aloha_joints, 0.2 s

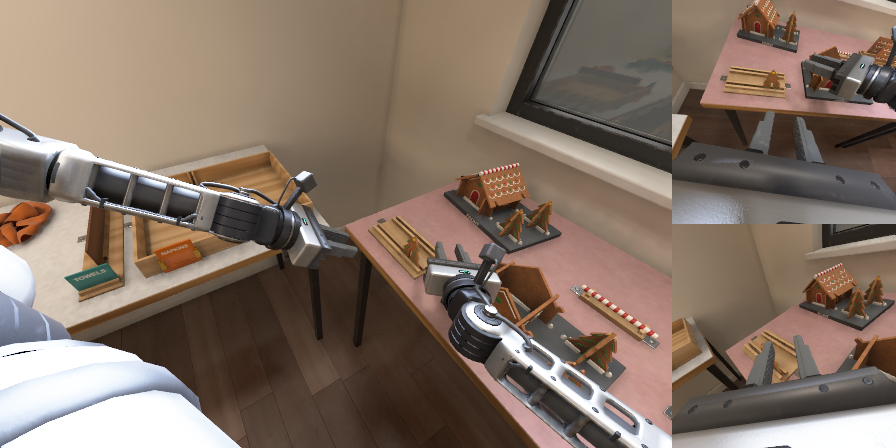R joints 43 17 -77 89 -28 -48 -98, 557 41 143, 90 34 -25, 35 -93 0, 28. L joints 96 78 -128 127 19 -16 -121, 431 211 182, 64 -51 -57, -62 -79 0, 28. Torso joints 464. Base. Camera 112 42 563, 63 38 -68, 51 -86 0
[1.679, 1.361, -2.235, 2.219, 0.338, -0.278, -2.117, 0.26, 0.752, 0.302, -1.349, 1.561, -0.494, -0.841, -1.704, 0.25, 0.464, 0.000, 0.000, 0.000]

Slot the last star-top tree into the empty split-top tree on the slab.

[1.679, 1.361, -2.235, 2.219, 0.338, -0.278, -2.117, 0.26, 0.829, 0.320, -1.369, 1.484, -0.447, -0.612, -1.700, 0.25, 0.464, 0.000, 0.000, 0.000]
